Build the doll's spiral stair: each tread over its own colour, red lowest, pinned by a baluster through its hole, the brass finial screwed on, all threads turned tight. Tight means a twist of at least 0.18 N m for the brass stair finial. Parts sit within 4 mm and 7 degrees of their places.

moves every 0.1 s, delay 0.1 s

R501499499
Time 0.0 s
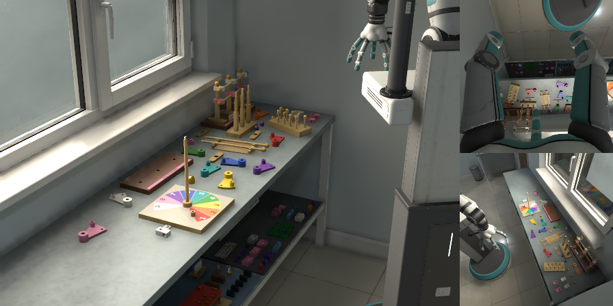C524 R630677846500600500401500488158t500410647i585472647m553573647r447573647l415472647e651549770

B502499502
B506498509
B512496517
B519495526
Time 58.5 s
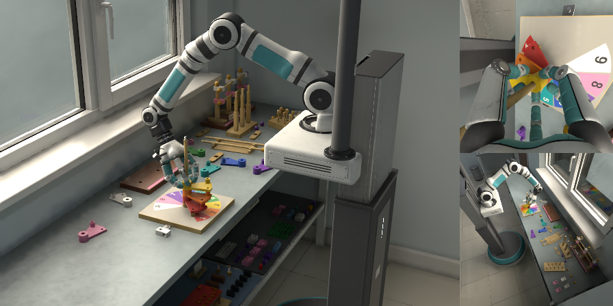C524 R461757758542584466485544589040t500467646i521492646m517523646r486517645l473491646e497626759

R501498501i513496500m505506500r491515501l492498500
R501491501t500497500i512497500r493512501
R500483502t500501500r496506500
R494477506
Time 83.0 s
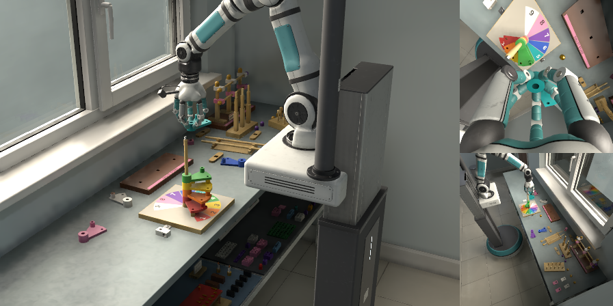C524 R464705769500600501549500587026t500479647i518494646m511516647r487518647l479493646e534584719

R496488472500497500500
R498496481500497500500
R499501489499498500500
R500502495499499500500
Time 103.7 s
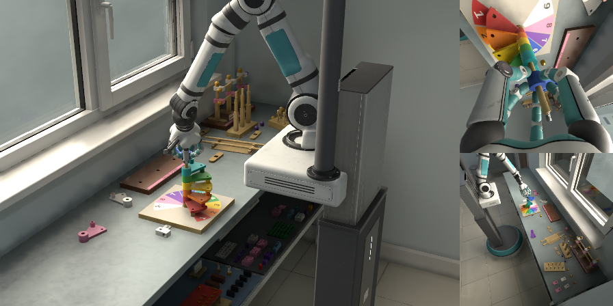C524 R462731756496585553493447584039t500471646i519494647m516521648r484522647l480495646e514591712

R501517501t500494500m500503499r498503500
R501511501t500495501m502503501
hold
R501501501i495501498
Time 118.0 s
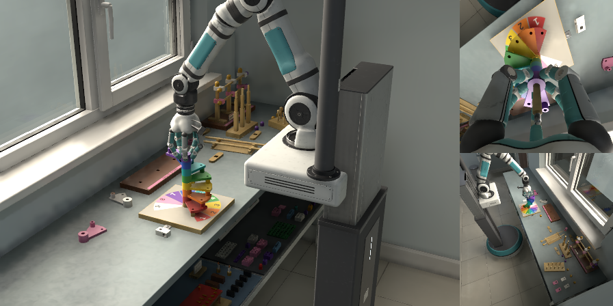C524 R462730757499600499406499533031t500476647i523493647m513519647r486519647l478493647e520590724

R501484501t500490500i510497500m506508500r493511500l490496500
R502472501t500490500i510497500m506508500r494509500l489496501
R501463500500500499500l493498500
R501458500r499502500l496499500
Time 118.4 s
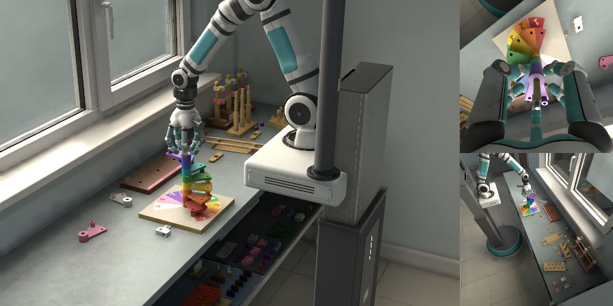C524 R462722757499600499406499533055t500464647i533489647m520528647r479530646l467489647e526587720

R498459499500500499500t500499500
R485470490500499499500m501501500
R469483481
R460498475500499499500
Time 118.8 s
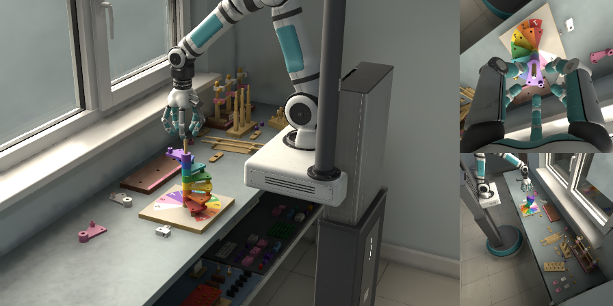C524 R457707754500600500405500532059t500462647i536489646m522530647r478531646l464489646e529585716

R458508474
R460516474500501501500
R461520475500503501500
R462522476500505501500
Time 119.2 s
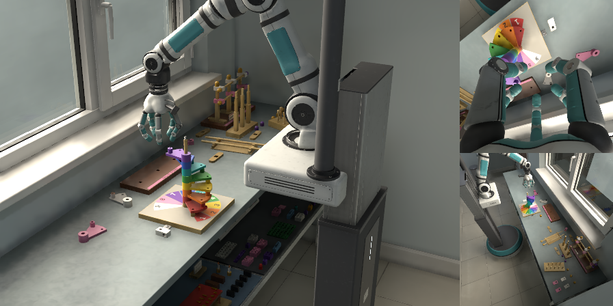C524 R439711743501600500406501533059t500462647i536489646m522531647r478531646l464489646e515591716

R463524476499506501500
R464526477499506501500
R464527477500507501500
R465528478500508501500
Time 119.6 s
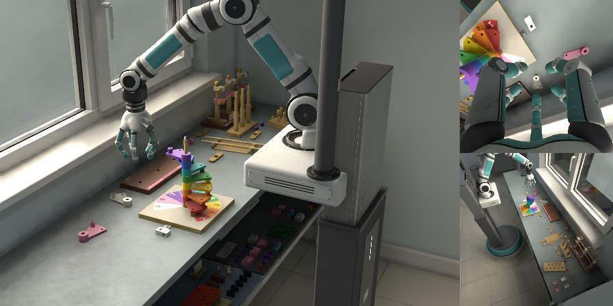C524 R422723732501600500409501541059t500462647i536489646m522531647r478531646l464489646e500601715

R466530478500508501500
R467531479500509501500
R468532479500509501500
R469533480500509501500
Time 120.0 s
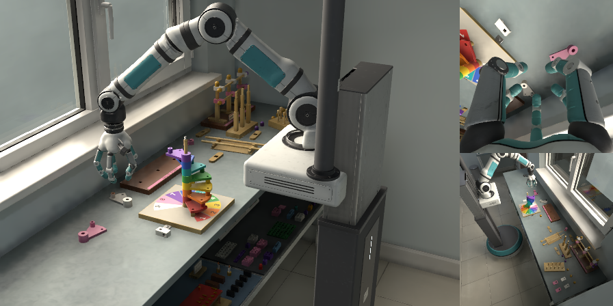C524 R406736722501600500415501553059t500462647i536489646m522531647r478531646l464489646e485615712

R469534481499508501500
R470535481499508501500
R472536482500508501500
R475535484500506501500
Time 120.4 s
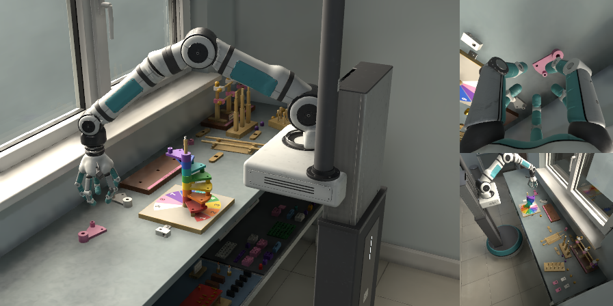C524 R392752713501600500423501564059t500462647i536489646m522531647r478531646l464489646e474634708

R478533487500505501500
R484528490500504501500
R489523493500503501500
R494515496500502501500
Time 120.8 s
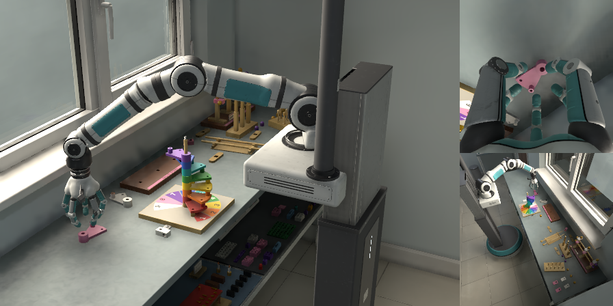C524 R383766708501600500428501569059t500462647i536489646m522531647r478531646l464489646e469650706

R498509499
R500504500500501501500
hold
hold
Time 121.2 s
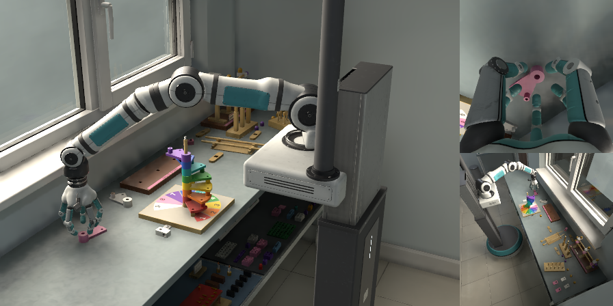C524 R382770707501600500429500571059t500462647i536489646m522531647r478531646l464489646e468653705

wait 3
R501498501
hold
hold
R501498500
hold
R501499500t500502500i499500500m499498500r500499500l501500500
R502503501t500506500i495501500m497495500r503496500l505501500
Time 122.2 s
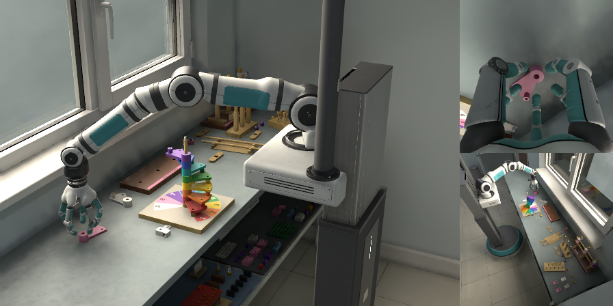C524 R381770707501600500429500570059t500463647i536489646m522530647r478531646l465489646e468653705

R502507501t500509500i492502500m495493500r505493500l508502500
R501511501500500501500t500510500i490503500m494491500r506491500l510503500
R501514501t500510500i489504500m493491500r507491500l511504500
R502514501t500511500i489504500m493490500r507490500l511504500
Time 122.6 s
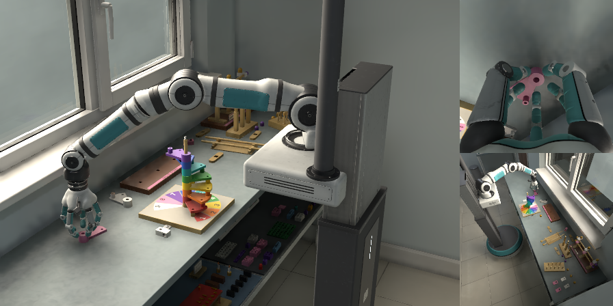C524 R381775707500600500429500570037t500474647i526491647m516521647r484522647l474491647e468657705

R501509501t500505500i489504500m496495500r506491500l510504500
R501504500t500506500i495502500m496495500r503495500l505502500
Rt500503498i496501497m497496497r503497497l504501497
Rt500507497i492503495m494492495r506494495l508502495
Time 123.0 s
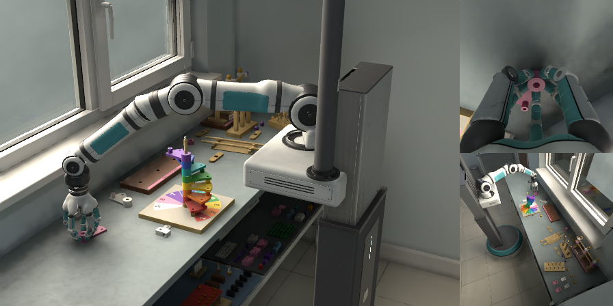C524 R381778707500600500429500570026t500479648i521493648m513517648r487517648l479494648e467659705

Rt500509494i487504492m492489492r509490492l513503492
Rt500509495
R502498501
R502491501499499500500l512502494
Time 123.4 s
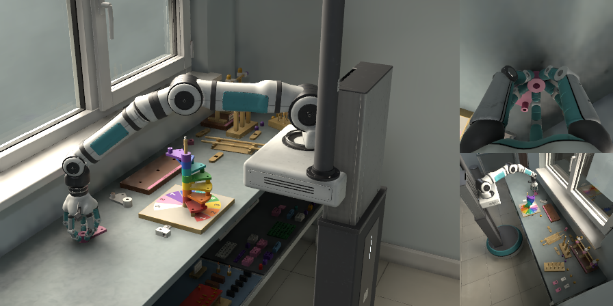C524 R382778707500600500429500570025t500480646i520493646m512516647r487517646l480494646e467659705

R504482502499498500500
R512471507500494500500
R521465513500489500500
R527461517500485500500
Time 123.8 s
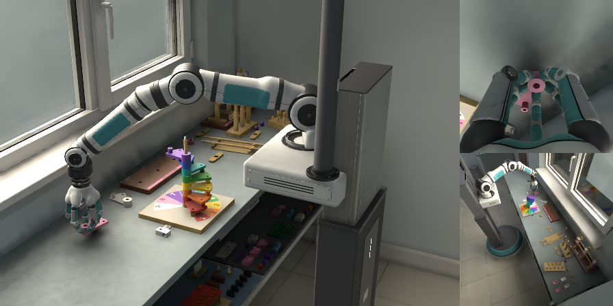C524 R386767710500600499423500563025t500480646i520493646m512516647r487517646l480494646e470645707

R530463519500483500500
R530466518500482500500
R528469517500482500500
R526470516501482499500
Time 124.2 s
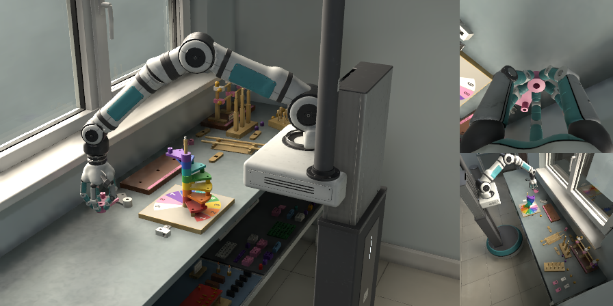C524 R398753718499600499409499541025t500480646i520493646m512516647r487517646l480494646e478626711

R525472516501482499500
R525473515500482500500
R525474515500482500500
R524475515500482499500
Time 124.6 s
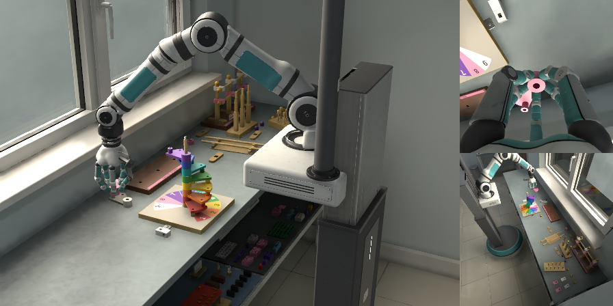C524 R409741725499600500401499514025t500480646i520493646m512516647r487517646l480494646e487613714

R524475515500482499500m492490494r509491494l513501494
R524475515500482500500
R525475515500482500500
R525476516500482499500
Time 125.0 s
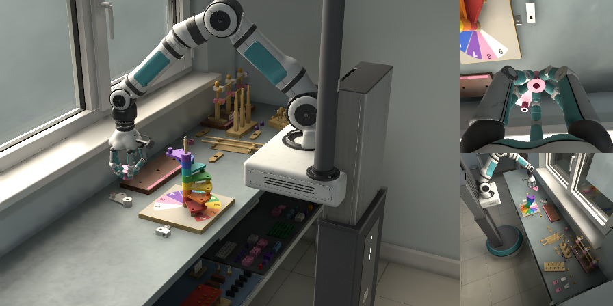C524 R419731731499600499401499486025t500480646i520493646m512516647r487517646l480494646e497603716

R525476516501482499500
R526475516501482500500
R527474516500482500500
R529473518500482500500
